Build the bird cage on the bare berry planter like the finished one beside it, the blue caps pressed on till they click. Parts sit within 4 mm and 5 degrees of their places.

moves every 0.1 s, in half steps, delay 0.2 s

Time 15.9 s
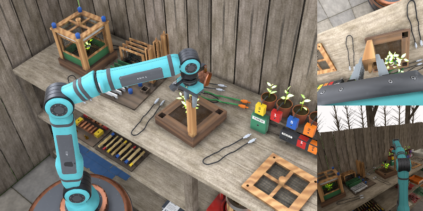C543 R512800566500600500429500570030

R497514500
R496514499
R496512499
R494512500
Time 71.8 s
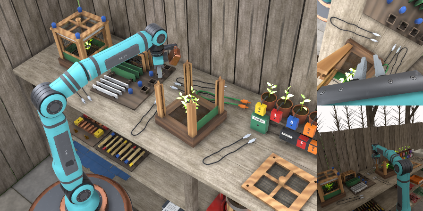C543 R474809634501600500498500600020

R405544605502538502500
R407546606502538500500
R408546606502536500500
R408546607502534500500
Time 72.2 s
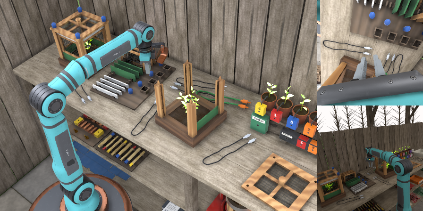C543 R459816651500600500518500598020

R409546607502532501500
R409544609501530502500
R408544608501528502500
R408542607501524502500
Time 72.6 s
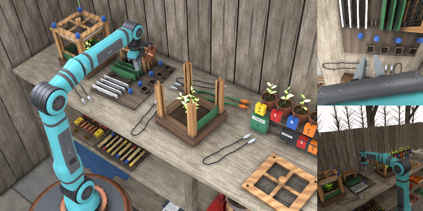C543 R445824668501600500536500593020

R410544605501522502500
R415544599503522501500
R429544584502522499500
R450540561502520499500
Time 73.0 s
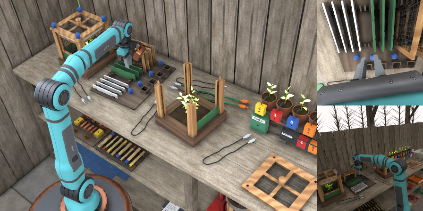C543 R430831685500600499549500587020

R470530535501514502500
R485518517
hold
hold
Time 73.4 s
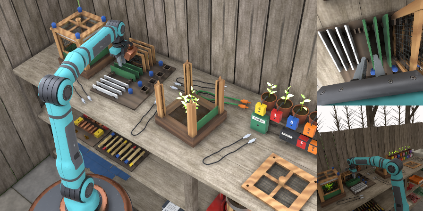C543 R422837695500600500558500582020

hold
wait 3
R504498495
hold
hold
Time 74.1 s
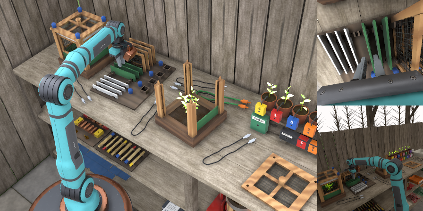C543 R422838696500600500558500581020

hold
hold
R489512505
R478526513
R463544524
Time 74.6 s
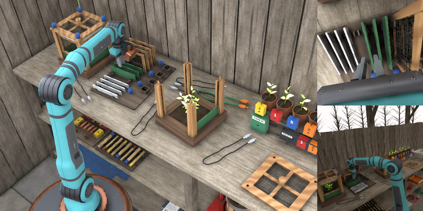C543 R422838695500600500558500581020

R456554529
R461554525
R474548516
R487532506
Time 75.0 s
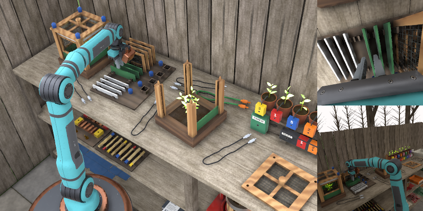C543 R417845699500600500558500581020

hold
hold
hold
hold
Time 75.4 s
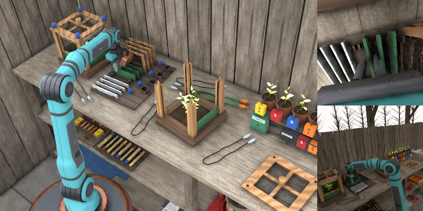C543 R415850701500600500558500581020

R500498497500500500480
hold
hold
hold
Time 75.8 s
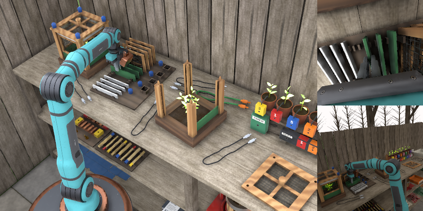C543 R415850701500600500558500581007

R500486497
R500468497
R500438497
R502404496
R513384484
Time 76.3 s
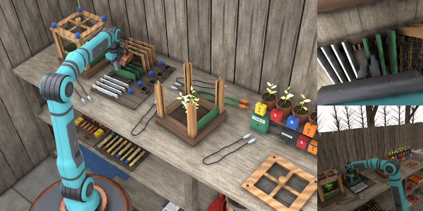C543 R415847701500600500558500581007

R532378465500502500500
R553386443500504500500
R570398426
R583410413500504500500
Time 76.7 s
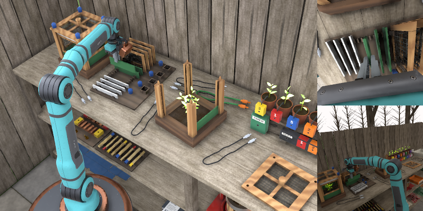C543 R418829697500600500559500581007

R587422406499504498500
R591430405499504498500
R592434403499506498500
R595434403
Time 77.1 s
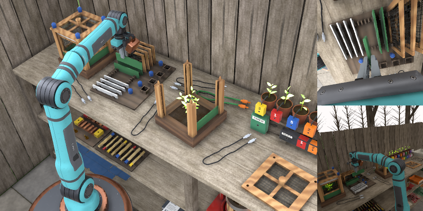C543 R432816683500600500560500580007

R597436403
R596436402
R597436403
R595436404
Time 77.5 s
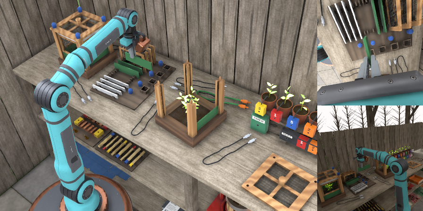C543 R447806669500600500562500578007

R596438406499498498500
R596438406
R599438406
R599438405500496500500
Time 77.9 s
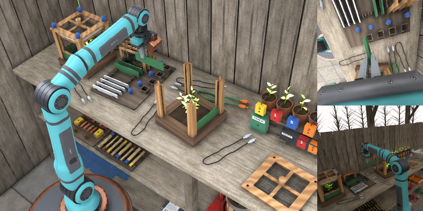C543 R460797656500600500562500579007

R599436405
R595436404
R591436401499498498500
R583434397499496498500
